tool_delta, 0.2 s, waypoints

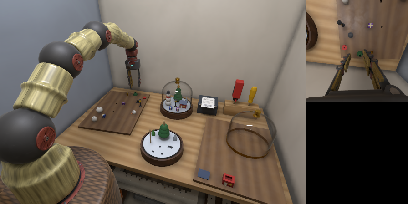R -147 547 1095, 0 100 1, -99 0 17, 44. Base. Camera 668, -2 54 84, 100 3 0

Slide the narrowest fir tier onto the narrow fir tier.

R474515539500499500500 B500500500
